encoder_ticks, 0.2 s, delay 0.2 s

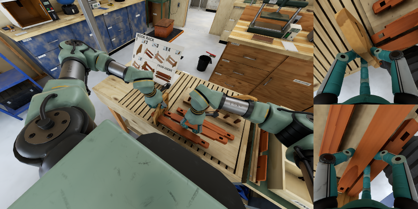R joints 78 6 -96 102 -138 111 60, 396 27 69, -1 -10 -99, -100 -2 1, 41, tips 0 -35 147, 20 15 144, -20 15 144. L joints 85 63 -103 141 -146 84 -27, 383 234 114, 30 -13 -95, 3 -99 14, 8, tips 0 19 145, 7 -6 144, -3 -6 145. Torso joints 487. Base. Camera 85 43 613, 48 33 -81, 57 -82 0
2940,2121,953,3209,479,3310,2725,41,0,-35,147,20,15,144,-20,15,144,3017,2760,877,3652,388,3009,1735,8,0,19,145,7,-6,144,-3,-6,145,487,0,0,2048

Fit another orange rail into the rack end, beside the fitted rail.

2934,2087,953,3196,439,3325,2733,26,0,-22,143,16,9,142,-15,9,142,3011,2759,874,3646,386,3007,1736,30,0,-10,128,-24,14,114,27,15,113,487,0,0,2048
